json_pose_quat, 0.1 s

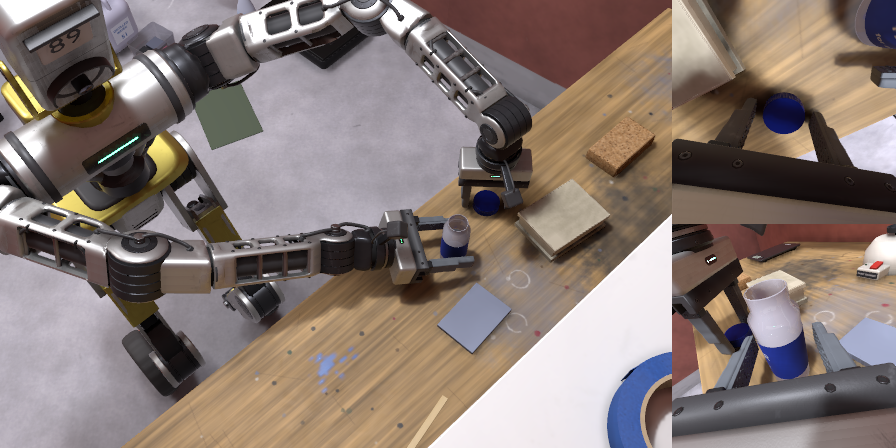R 550 332 45, 48 84 -24, 87 -50 0, 64. L 515 442 17, -1 1 -100, -72 -69 0, 62. Camera 874 -131 1006, -43 30 -85, 65 75 -6
{"right": {"position": [0.550, 0.332, 0.045], "rotation": [0.308, -0.682, -0.395, -0.533], "gripper": 0.064}, "left": {"position": [0.515, 0.442, 0.017], "rotation": [0.001, -0.921, 0.391, 0.004], "gripper": 0.062}}

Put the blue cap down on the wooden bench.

{"right": {"position": [0.543, 0.320, 0.049], "rotation": [0.308, -0.682, -0.394, -0.533], "gripper": 0.073}, "left": {"position": [0.515, 0.441, 0.030], "gripper": 0.066}}
